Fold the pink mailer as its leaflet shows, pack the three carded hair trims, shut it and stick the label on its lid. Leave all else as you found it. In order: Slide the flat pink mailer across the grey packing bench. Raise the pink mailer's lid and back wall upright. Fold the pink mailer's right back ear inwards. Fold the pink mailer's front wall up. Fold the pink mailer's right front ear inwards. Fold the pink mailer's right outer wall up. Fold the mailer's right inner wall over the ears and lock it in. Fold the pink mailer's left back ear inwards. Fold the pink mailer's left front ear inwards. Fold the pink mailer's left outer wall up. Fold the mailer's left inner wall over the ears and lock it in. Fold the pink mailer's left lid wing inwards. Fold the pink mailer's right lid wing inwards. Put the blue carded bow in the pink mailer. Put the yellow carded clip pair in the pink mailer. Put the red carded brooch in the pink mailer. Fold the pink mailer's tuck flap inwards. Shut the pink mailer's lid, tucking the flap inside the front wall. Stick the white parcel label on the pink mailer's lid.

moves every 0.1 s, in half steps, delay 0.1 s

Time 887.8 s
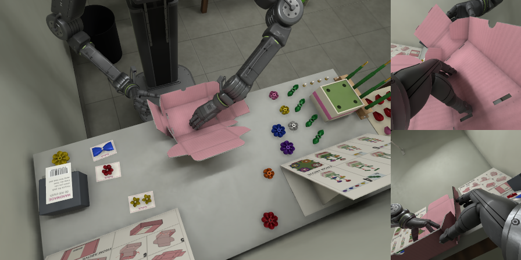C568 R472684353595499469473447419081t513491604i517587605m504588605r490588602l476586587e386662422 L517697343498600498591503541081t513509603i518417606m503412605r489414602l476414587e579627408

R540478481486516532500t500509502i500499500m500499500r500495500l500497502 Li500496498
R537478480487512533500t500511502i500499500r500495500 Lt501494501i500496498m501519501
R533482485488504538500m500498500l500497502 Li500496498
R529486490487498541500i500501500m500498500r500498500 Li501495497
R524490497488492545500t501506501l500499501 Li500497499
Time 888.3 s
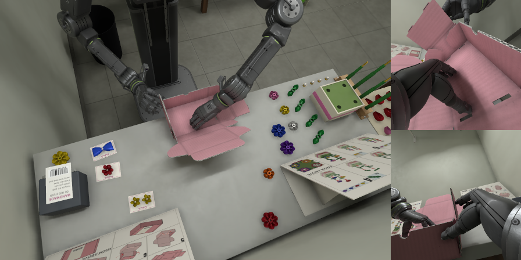C568 R479680349589520458482432429072t512498605i517580607m503586605r490582602l476583589e392665428 L517697343498600498591503541080t513509603i517416606m504417605r489414602l476414587e579627408

R521492499488490545500i501501500r500499500 Li500498500m501513502
R519494500489488547500m500499500r500499500l501499501 Lm500511502
R519496500490486546500 Li500499500m500510502
R519498500493486546500 Lm500509502
R519502500496486547500 Lm500508502
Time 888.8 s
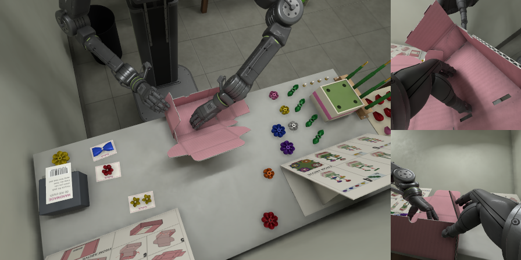C568 R482679349582542462508425434070t513500606i517582606m503585605r490581602l477581589e390664428 L517697343498600497591503541079t513508603i517414605m504419605r489414602l476414587e579627408

R519504500500484547500 Lm500507502
R517506501503484547500 Lm500506502
R516508500503484547500
R514510501504486542500 Lm501505502
R511506498503492528500r500499500 Lt502496501m500504502
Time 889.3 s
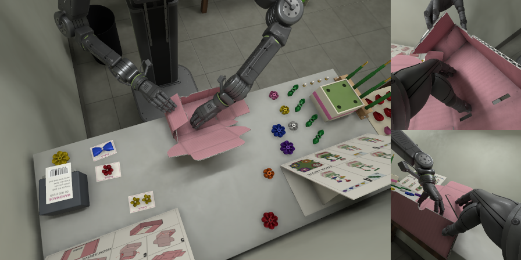C568 R485681350567567470539433437068t513503606i517582606m503584605r490581602l477581589e390664425 L517696343498600497591503541078t513507603i517415606m503418605r489414602l476414587e579627408

R506504499 Lm500503502
R504502500500498504500t500502500i501498500m500499500
Rt500504500 Lm500502502
Rt500505500i501497500m500498500 Lm500501502
Rr500499500l500499501 L502518503i501500500r500501500l500501500
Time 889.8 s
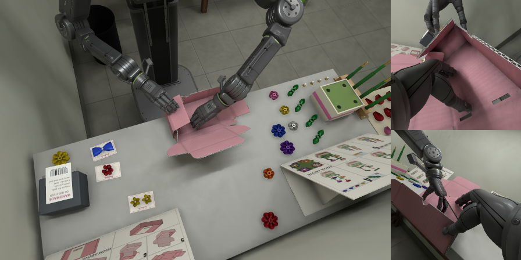C568 R486681350559576473549439438066t513504606i517582606m503584605r490580602l477581589e391665423 L517696343498600497591503541078t513507604i517415606m504418606r489414602l476414587e579627408

Rt500501499 L507490508501496502500t503500499i500496499m500495502r500496500l500498499
R503502498m500499500r500498500l500498501 L512450512497490507500m500494501
Rm500499500 L520416518492482517500t503501499m500493500e553458545
Rt499503500i500495500m500498500r500497500l500498501 L528396523486476523500t499503500e563456565
Rt499504500i500494500m500497500r500497500 L532398530483472529500t497504501m500498499e563464581
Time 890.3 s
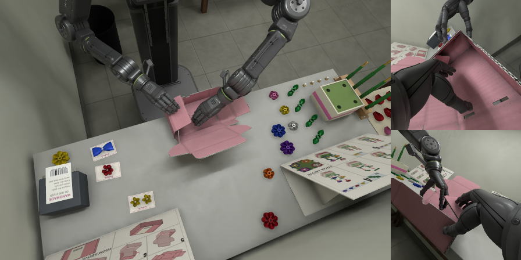C568 R486682350560576473550439438065t514505605i518582606m503582605r490578602l477579590e391665423 L519688345493600494588509547081t516507603i517412605m503412607r489410602l476412586e584624412

Rl500498501 L534400526481470530500m500499499e555474586
Rt500504500i500494501m500497500r500498500l500498501 L531402505483466526500e542468566
Rt500504500i500494501m500497500r500498500l500498501 L528402476486460520500
Rm500497500r500498500 L521402445489456513500
Ri500494500 L516402427492456510500
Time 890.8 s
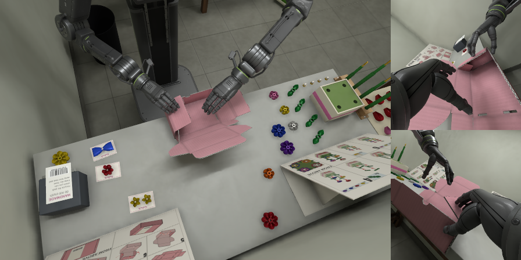C568 R486682350560576473550439438060t513507605i517580605m503580605r490575602l477576591e390665423 L525668345479595479571530564081t513511603i517412605m503410606r489410602l476412586e594617426

L514404419492456507500
Rm500497500r499499500l500499500 L515404416494454506500
Rt499505500i500494501 L512412411495454503500
Rr500498500l500499500 L508422402497454502500
Rm500497500 L501446390502456499500
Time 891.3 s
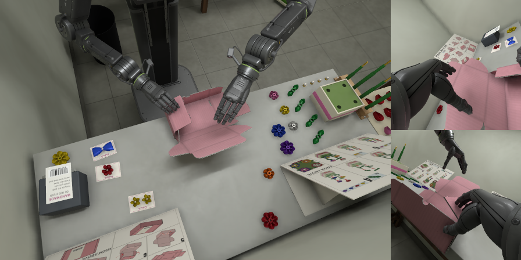C568 R486682350560576473550439438059t513507605i517579605m503579605r489573602l477574592e390665423 L529648327483593469546536582081t513510603i517412605m503410606r489410602l476412586e593614420

L493472380508458498500
L490502380513462494500
L488528388517466494500
L493564415517472494500e422508426
L496592451517480494500
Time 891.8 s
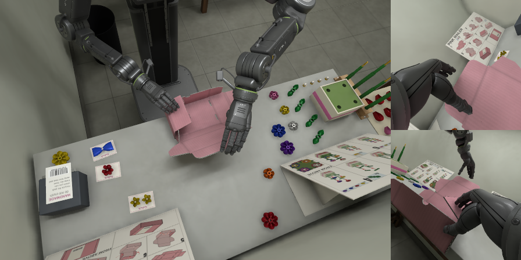C568 R486682350560575473549439438058t513507605i517578606m503578605r490572602l477574592e391665423 L528646303493596473522528594081t513510603i517412605m503410606r489410602l476412586e579614402

L492578502
L481538549501496497500
L471490579493498500500
Ri500495500 L466464591488500500500
L464458595487500501500
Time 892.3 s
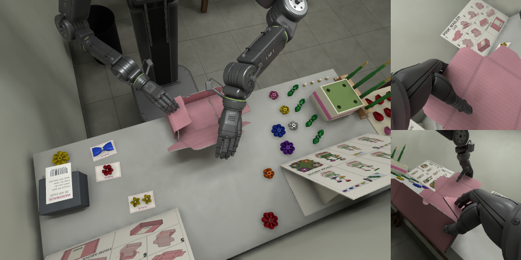C568 R486682350560576473550439438057t513508605i517577606m503577605r490572602l477574592e390665423 L525654307496597476515525596081t513510603i517410604m503410606r489410602l476412586e575618399

Rm500498500 L463460597487502501500
Rt500504499l500499500 L464466599488502503500i501501500e532510541
Rt500503499r500499500 L462472600488502503500e528508539
Rt500502499r500498500l500498500 L462480603486502504500e523514538
Rt499500500i500498500 L460486604485500502500i500497499e519520535
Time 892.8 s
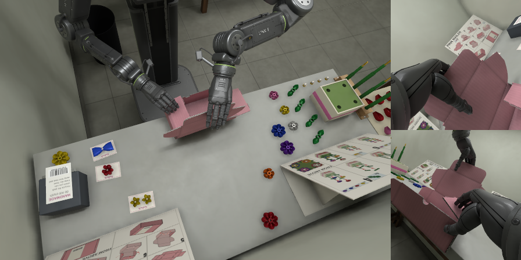C568 R486682350560576473550439438055t513509604i517576605m503576605r490571602l477573592e390665423 L516646328495593465515536592081t513510603i518414605m503410606r489410602l476412586e584620410

Rt500501500i500496500m500498500r500498500l500498500 L459492607485500502500
Ri500497500 L460498604487500501500
R501504502501496509500t500501500i500499500m500499500l499500500 L471502579491502501500
R507506503502492520500t499500500i500498500m500498500r500502500l500503500 L483504545
R508510502504488530500t499502500m500499500r499500500l500501500 Li500499500
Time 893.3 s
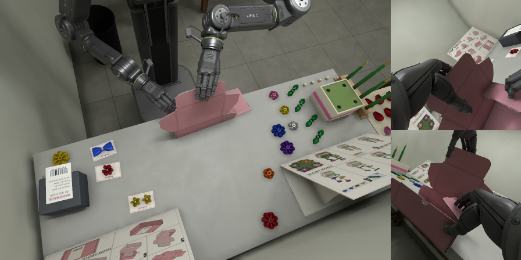C568 R486682350559577474551440439055t513508604i517575605m503576605r490570602l477571592e390665422 L510645345494590456514544588081t513510603i517411604m503410606r489410602l476412586e585625415

R511514503505486535500t500509499i500495500m500497500 L498502504
R512514504506484536500r500499500
R512512504505484535500t500508500i500496500m500497500r501497500l500498500
R509510504504488526500t500506500i500497500m500497500r501499500l500497500 Li501501500
R505506501502494515500t500505500
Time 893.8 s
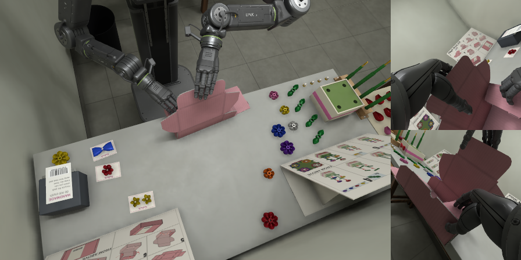C568 R488684351541589481570456443045t513514604i517570605m503573605r489573602l477571592e392666414 L509645346493590456515544589081t513510603i517410604m503410606r489410602l476412586e585626415

Rt500506499i500497500m500496500l500498500
R501502502t500506499i500497500l500498500
Rl500498500
Rm500496500l500497500 Li500501501
Rt500503500
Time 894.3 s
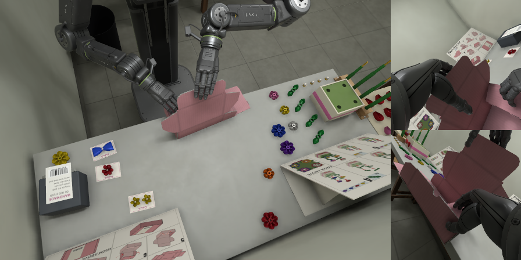C568 R488685351537591482573460444040t513516604i517566605m503571605r490573602l477567592e393666411 L509645346493590456515544589081t513510603i518410604m503410606r489410602l476412586e585626415

Rt500502500i500501500m500497500
Rt500501500 L499500503i500503501
Rt499500500m500498500 L501500502t500494501m500502500r500502500l500501501
Ri500501500 L509488488t500489501i500501500m500507499r500507500l501505503
L519470470t500484501m500512500r500512500l501509504
Ri500501500 L529442475502504499500t500487500m500512500r500511500l501508504
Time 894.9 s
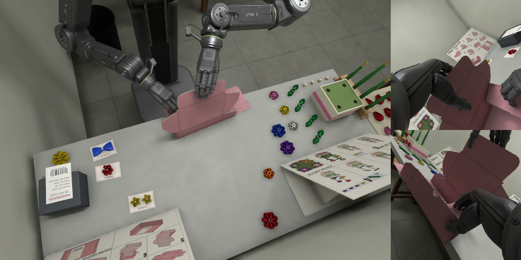C568 R488685351537591482573459444041t513516604i517567605m503571605r490572602l477565592e393666411 L510644345493590457515544589078t513503604i518411604m503414605r489414602l477415587e586626415

Rt500500501 L533420496503510498500t500489500m500512500r500511500l500508503e531432509
R499502503503500501500t500498500i500501500m500499500l500502500 L532426525508522493500t500495500m500512500r500511500l500509502
R500502507505500501500t500497500m500498500r500498500l500503500 L530448545513532490500t500494500i500509502m500501500r500503500l500503501
R500502507507500503500t500491500i500506500m500503500r500502500l501507500 L529472552516540488500t501482498i500517503m500503500r500501500l500501500
R500502507509500504500t500496500i500501500m500498500r500497500l500505500 L529484555519542489500t500499500i500507501m500503500r500503500l500503500
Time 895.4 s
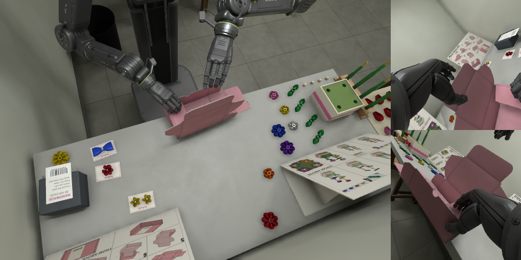C568 R488685352537592484573461444044t513513604i517568605m503571605r490573602l477567592e393666411 L517632347492592462528539588055t513489604i518415605m503428605r489428602l477426592e592614419

R500502507509500504500t500492500i500506500m500504500r500502500l500508499 L527492552519544489500i500507500
R498500508509500504500t500498500i500501500m500501500r500499501l500503500 L525502548517544490500i500507499
R498500508509500504500t500493500i500507500m501507500r500504501l500504499 L518522538516542488500i500510499
R497500507t500498500i500501500m500501500r500500501l500501500 L512540528516542488500t501489498i500503500m500503499
R497502507508498505500t500493500i500506500m500506500r500505500l500505498 L506570513518542487500t500501500i500501500m499500500
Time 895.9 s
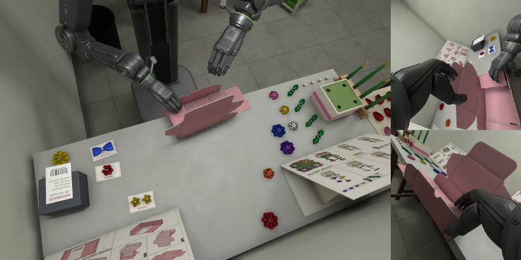C568 R488685353534593489574466441060t513504605i517576605m504576605r490578602l477575592e393666410 L522633358491597478559523577043t513487604i518431605m504433605r489432602l477430592e598605431

R496502505508496505500t500498500i500502500m500501500r500501500l500504499 L499596498519542489500t500502500i500502500m500499500
R493502504510492505500t500493500i500507500m500507500r500506500l500507497 L494616487518542487500
R492502502509490506500t500497500i500503500m500502500r500502500l500502499 L492622484516542488500e479534457
R490502499507482508500t500493500i500507500m500508500r500507499l500506497 L491624485516542488500
R490502495503474510500t500497500i500503500m500504500r500503500l500502499 L491624485514540489500
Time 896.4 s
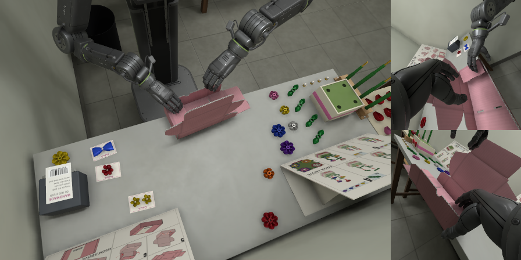C568 R487685354531595495577472443071t513498605i517581606m503581605r490584602l477581589e392665407 L522654356494599491580510559044t513489604i518432605m503432605r489432602l477430592e596610426

R488502491502466511500t500493499i500506499m500510499r500508499l500506497 L491616489511530491500
R487502487500460512500t500498500i500502500m500505500r500504500l500502499 L495604491508520493500
R488504484496456509500t500497499i500503499m500506499r499505500l500503499 L498592497
R489504481495454508500i501500500m500502500r499501500 L500586500
R490506480494454506500i500501500m499500500r499499500 L499584503
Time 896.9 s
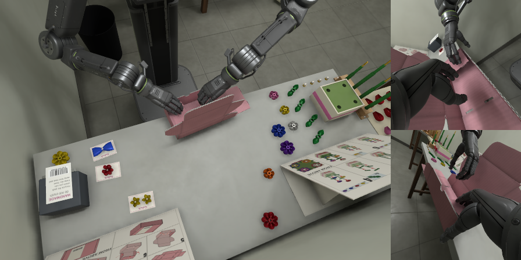C568 R484686351524597502592478469081t513491604i518587605m504592605r490593601l477586587e387656391 L521678354498600500589502545044t513489604i518432605m503432605r489432602l477430592e590620419

R492506479494454506500t500502501i500498501m500498501r499497501l500499500 L499584503
R496506479495456503500r500494501 L501584502e484534496
R499506479497458502500t500510503i500493502m500495501r500492501l500498501 L501582502e482530494
R503506482500458500500t500511503i500493502r500497501l499499501 L501566502e484528496
R504508484500458500500t500505501i500497501m500497500r500498501 L499542503e489518497
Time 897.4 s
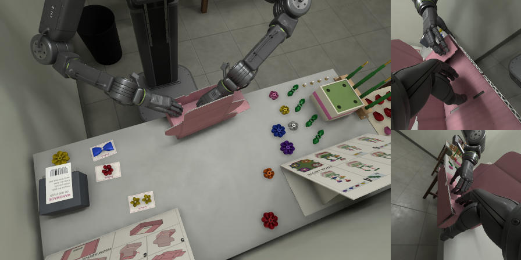C568 R484687347521598506598479501074t513499606i518583606m504588606r490587602l477582589e388652380 L521696354499600499589502545044t513489604i518432605m503432605r489432602l477430592e586628418

R504508484502460499500t500502500i500498500r500498500 L498522501
R504510484503462501500m500499500r500499500 L501522502
R504506488503472501500l500499500 L502522503t500498501
R504504491501484502500t500501500i500497500m500498500r500499500
R502502496t500501500r500499500 L502522503t500497501
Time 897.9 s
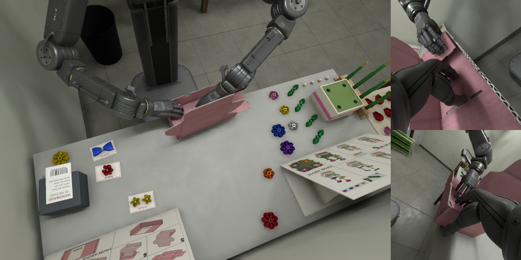C568 R484689345519597512595478523071t513501606i518583606m504587605r490587602l476581589e394651375 L520696354499600499589501545046t513491604i518433605m504433605r489432602l477430592e586628417

Lt500497501
Rt500501500i500496500m500498500r500499500l500499501 Lt500496501i500499501
R500500500500500500500
Rt500501500 Lm500499501
Rt500501500i500496501m500498501r500499500l500498501 Lt499495500
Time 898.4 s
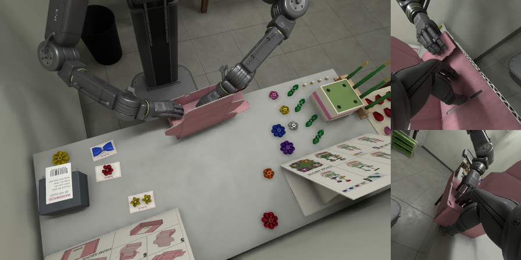C568 R484689345519597512595478525068t513503606i518581605m504585605r490585602l476580590e395651374 L520696354500600499589501545046t513490605i518433606m504432605r489432602l477430592e585628417

Rt500501500 L502524503
R501502497500498500500t500501500i500496501m500498500r500499500 Li499498500
R504502495500492496500r500499500
R508500493501488490500 Lt499494500
R509500492500484488500r500499500
R509500492502482487500m500499500r500499500 Lm500501500
R511502491500482488500t500501500i499497500
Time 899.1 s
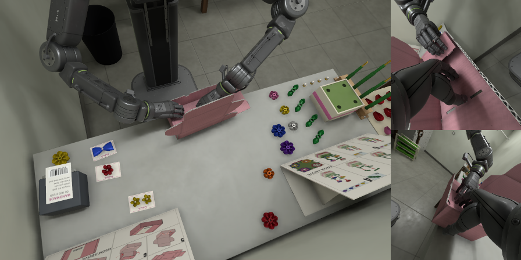C568 R485689344523596513592474530065t513504606i518580606m504583605r490584602l476579590e397652373 L521696354500600499589501545046t513490604i518433605m503432605r489432602l477430592e586628417

R511502491500482488500r500499500e519496486
R511502491500482488500i499497500m500499500r500499500e517492482 Lt499493500
R509502492500484488500r500499500l501499500e514490480
R509502492499486491500m500499500r500499500e514490480
R508502493499488494500t500501499i500498500r500499500e510490482
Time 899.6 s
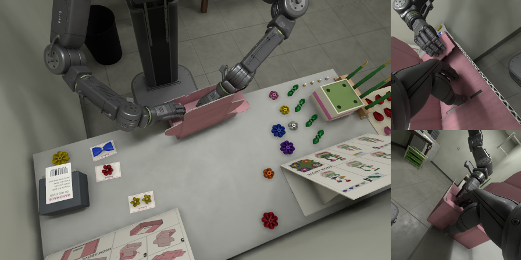C568 R488689343530594517584466542063t513505606i518578606m504582605r490583602l477578591e401651370 L520696354500600499589501545046t513490604i518433605m503432605r489432602l477430592e586628417

R506504494497490499500m500499500r500499500e507486481 Lt499492500i500498500
R502504496496494505500i500498500r500499500e504486484
R500506496494496509500t500502500i500496500m500497500r500498500l500498501
R500506496493498511500t500503500i500495500m500497500l500497501
R500506496491500512500m500497500 Lt499491500
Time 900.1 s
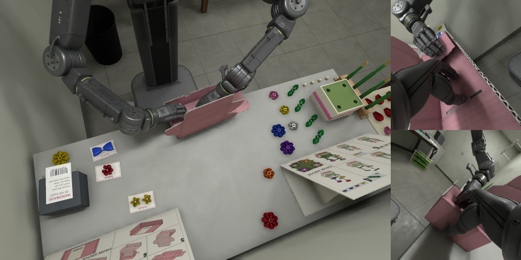C568 R488689342528595516581468548059t513507605i518576606m504580605r490581602l477577591e402648367 L521696354500600499589501545046t513490604i518433605m503432605r489432602l477430592e586628417

R499506498492500514500t500503500i499495500m500497500r500498500l500497501
R499508498492500514500i499495500
R498506497492500514500t500503499i499494500m500497500l500497500
R498506497492500514500r499498500
R498506497492500514500t500503499i500494500m500497500l500497500 Lt499491500
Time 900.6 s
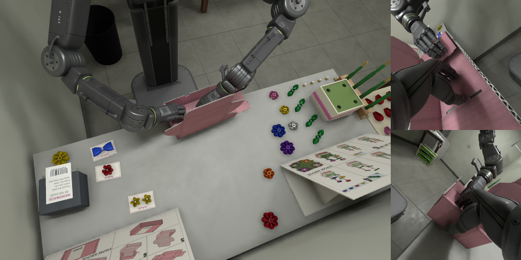C568 R488690342518598511584479550052t513511605i518574605m504576605r490579602l477572592e403647365 L521696354500600499589500545046t513490604i518432605m503432605r489432602l477430592e586628417

R498506497492500514500t500504500i500492500m500496500l500497500 Lm500502500
R498506497492500514500t500504500i500492500m500496500r500498500l500496500 Lt499490500
R496506498491500512500t500504500i499492500m500496500l500496500
R496504498493500511500t500504500i499492500m500496500l500497500
R496504498495500510500i499492500m500496500r500498500l500497500e498488489 Lm500502501
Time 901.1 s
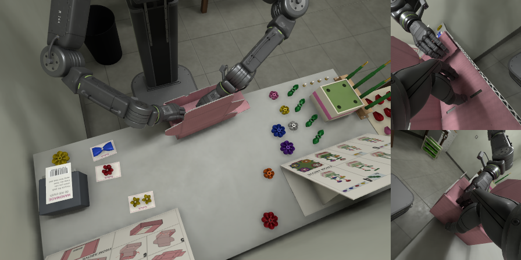C568 R487691341509599506585489551043t513515605i518570605m504572605r489576602l477567592e403646364 L521696354500600500589500545045t513489605i518432605m503432605r489432602l477430592e586628417

R498504497496500509500t500503499i500492499l500497500
R497504495495500508500t500504499i500492499m500497500l500496500
R495504496497500507500i500492499m500497500r500498500l500496500
R495504496496500505500t500503500m500497500
R495504496498500504500i500493500m500497500l500498500
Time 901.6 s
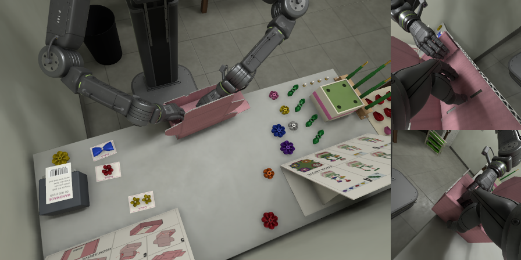C568 R486692341503600502586497551032t513521604i518565605m504566605r489574602l477562592e403644362 L521696354500600499589500545045t513490605i518432605m503432605r489432602l477430592e586628417

R495502496498500504500t500502500i500493500m500497500r500499500l500498500 Lt499490499
R495502496t500503499i500493499r500499500l500498500
R495502496502500499500t500505499i499492499m500497500r500498500l500497500 Li499500500
R495502496505500492500t500506498i499490498m500497499 Lt499489499
R495500496505500490500t500506499m500497499r500498500l500498500
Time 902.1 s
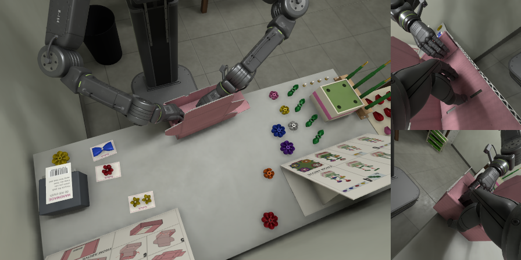C568 R485692341501600501586499551026t513524603i518563606m504563605r489572602l477559592e403644362 L521696354500600499589501545045t513490604i518432605m503432605r489432602l477430592e586628417

R495500496507500489500t500506499i500489498m500496499r500498500l500498500 Li500501500
R495500496507500489500t500506499i500489498r500498500
R495500496509500488500t501507498i500488497m500496499r500498500 Li501501500
R495500496509500488500t501508497i499487497r500498500l500499500 Lm500502500
R497500495508500486500t501509497i499486497m500495499r500498500l500499500
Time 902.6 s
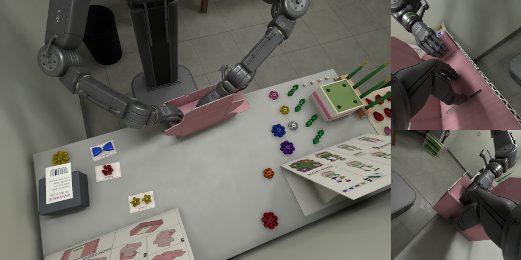C568 R485692340510599506585489551020t513529603i518561606m504561605r489569602l477556592e401645364 L521696354500600499589501545045t513489604i517432605m503432605r489432602l477430592e586628417

R498500497506500487500t501510497i499485497r500497500
R496498498507502489500t501510497m500495499 Li500501500
R496498498507500489500t501512496i500484496m500494499r500497500l500499500
R498498497507500489500t501514495i500483495r500497500l500498500 Li500502500
Rt501515494i500482495m500493498r500497500 Lt498488499
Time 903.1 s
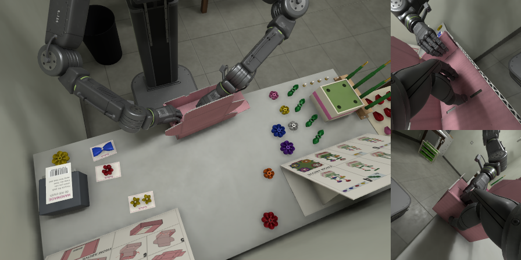C568 R485692340518598511584479550018t513529603i517560606m504560605r489565602l477556592e401646366 L521696354500600499589501545045t513490604i518432605m504432605r489432602l477430592e586628417

Rt502517494i499481495m500493498r500497500
Rt502518493m500493498r500497500l501498500
Rt502519492i499481494m500492497r500497500
Rt502521491i500479493r500497500
Rt502522490m500491497r500497499l500497499
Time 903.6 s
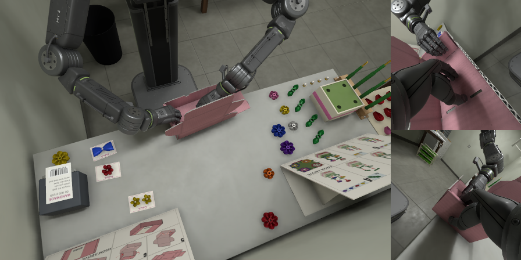C568 R485692340520597512583477550017t513530603i517559606m504559605r489561602l477555592e401646366 L521696354500600499589501545045t513490604i517432605m503432605r489432602l477430592e586628417

Rt502523490i499478493r500496499 Li501502501
Rt502524489
R499500498t503525488i499479493m500492498 Lm500502501
Rt503526487i500480493m500493498r500498500 Lt498487500i501502500
Rt504527486i500480493r500498500l500499500
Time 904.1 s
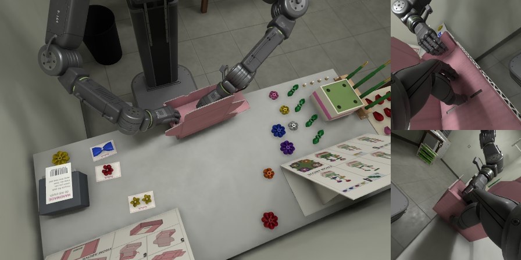C568 R484692340520597512583476550009t513532602i518553605m503553604r489557601l477553591e401646366 L521696354499600499589501545044t513490604i518432606m503434605r489432602l477430592e586628417

Rt504528485i499480492m500494498r500498500
Rt504528484i498481492m500495498r500498500 Lt497486499
Rt504529483i496480491m500494498r500498500l500499500 Li500501500m500499501
Rt503530481i493479490r500497500 Lm499499500
Rt502532480l500499500 Lt497486498
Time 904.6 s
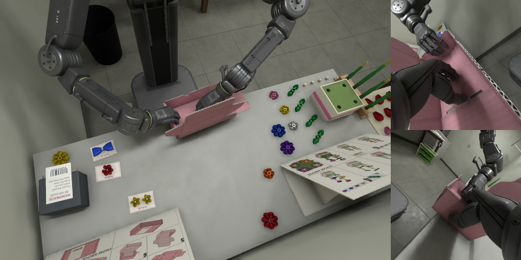C568 R484692340520597512584476549004t516534603i523550605m503550604r490553601l477551591e401646366 L521696354500600499589500545044t513490605i518433606m504434605r489432602l477430592e586628417

Rt502532479i493478489m501495498r500497500l500499500 Lm499499500
Lt498486498
R502500499500500500500t505532478i498477489m501493497r500497499 Li500501500m500498501
hold
hold
Lt498486498
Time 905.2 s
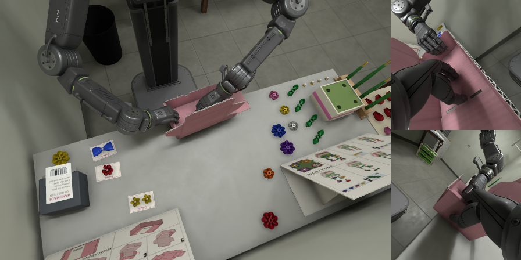C568 R484692340520597512584477550003t514535602i519551605m504550604r489550601l477551591e400646366 L521696354500600499589501545044t513489605i518432605m503433605r489432602l477430592e586628417

R502500499 Li499502500
Rt504532479i497476488l501498500 Lt498486498
Lm500498500
hold
Rt502524487i498483493m500495498
Rt500507497i499495498m500499499r500499500l500500499 Lm500498501
Rt500499500i500501500m500501500r500501500l500501500
Rt500499500i500502500m500502500r500502500l500502500 Li500503500
Rt500499500i500502500m500502500r500503500l500503500
R499502498t500499500i500502500m500503500r500503500l500503500
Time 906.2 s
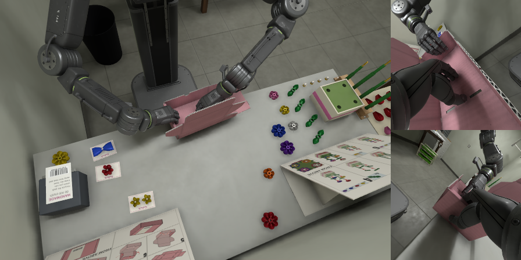C568 R484692340520597512584477550009t514532603i519553606m503552604r489552601l477552592e400646366 L521696355499600499589501545045t512489604i518432605m503432605r489432602l477430592e586628417

Rt500493500i500505500m500506500r500507501l500507500
Rt499490501i499505500m500505501r500505501 Li500504500
Rt499490502i499503500m500503501r500503501l500505500 Lm501498501
Lt499486499
R502494499t499498501
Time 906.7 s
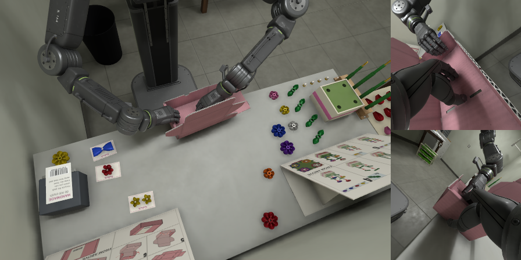C568 R484692340520597512584476550024t513521604i518558606m503558605r489558602l477559592e400646366 L521696354499600499589501545045t512489604i518432605m504432605r489432602l477430592e586628417

R503466501502500499500
R504438500500500500500e485472483
R502424499497504507500e477456474
R497430499494508513500e476450472 Li499505499m500498501
R492448498488512523500
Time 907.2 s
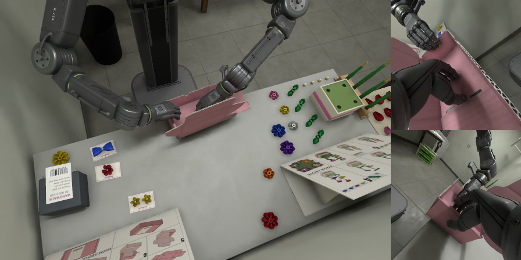C568 R484683340519598510584478549024t512521605i518558606m503558605r489558602l477560592e398643364 L521696354500600499589501545045t513489604i518432605m504432605r489432602l477430592e586628417

R488470496485516530500
R488492496485514530500 Li500499500
R491506496490512522500 Li500497501
R495512496 Lt499486499i500496501
R498516497499504505500 Lm499499501
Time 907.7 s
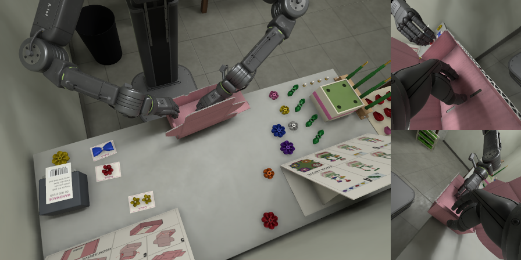C568 R482678339501600501591498542024t512521605i518558606m503558605r489558602l477560592e396636360 L521696354500600499589500545043t513489604i517435605m504432605r489432602l477430592e586628417

R499516498
R499516498 Lt499487499i501497500
R499516498i499500500 Li501497500
Li501497500m500500501
Rm500501502 Li501498500
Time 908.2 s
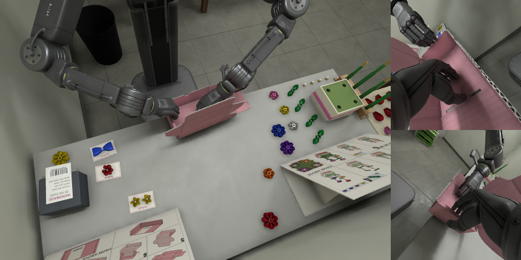C568 R482680339501600500591499541023t512521605i517558606m503556603r489558602l477560592e396636360 L521696355500600499589500545044t512488604i518432605m503431605r489432602l477430592e586628417

Lt500488499m500501501
Ri500499499m500502503
Rm500503503 Li499500500
Lt500489500i499501500
Rm500503504 Lm500501501
Rm500504504
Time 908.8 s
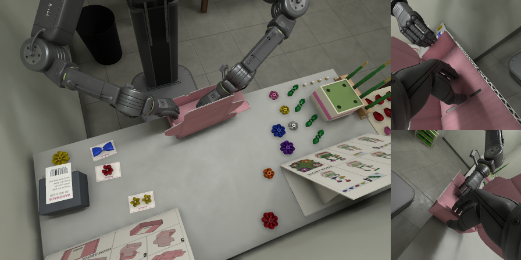C568 R482680339501600500591499541023t512521605i517558605m503556604r489558602l477560592e396636360 L521696355500600499589500545044t512488605i518432605m503432605r489432602l477430592e586628417

R496504498 L501504502t500495500i500495500m500494501r500494500l500494500
R496494498t500499500i500501501m500505504r500501500 L504476502t500503501i500489501m500487501r500489500l500490498
R499480498t500494500i500506501m500511503r500507500l500506500 L517450508t501512500i500484500m500479500r500485500l500488496
R503468501t500488500i500512501m499517502r500512500l500510500 L535428516t501521498i500483498m500476498r500483500l500488494
R518464510t500484500i500516500m500519498r500513501l500516500 L561432531t500519498m500488499
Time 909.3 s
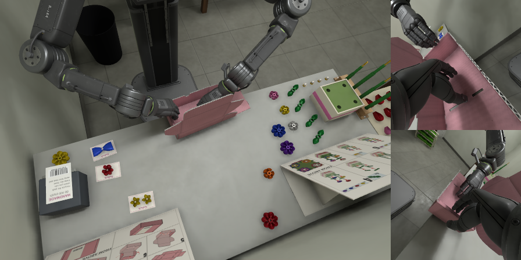C568 R482678338500600501591500541031t512519605i517560606m504564608r489561602l477563592e395636360 L522692354499600500589501545064t513494606i518419606m503416606r489419603l477421590e587626418

R539474521t500485500i500514500m500512498r500514500l500513499 L584448542t500513498i500494499m500497499
R558488526499502498500m500505498 L599466548m500503500
R568498527m500500499 L605474546
R567504525501504497500m500499499l500502499 L608478542
R561512524 L610480539e525468569
